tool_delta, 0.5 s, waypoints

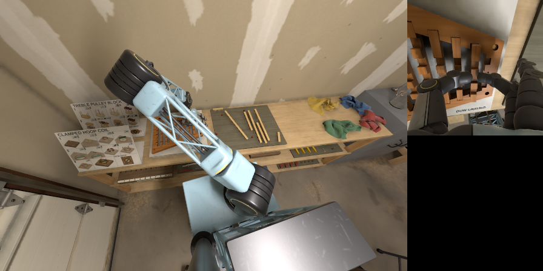R -80 857 653, 17 98 2, 97 -17 14, 9, tips 0 -18 158, 30 98 175, 0 14 160, -30 98 175. Base. Head -16 57. Camera 930, 0 84 54, 100 0 0

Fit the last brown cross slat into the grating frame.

R500497507504500500491t500505498i500500500m500492496r500500500
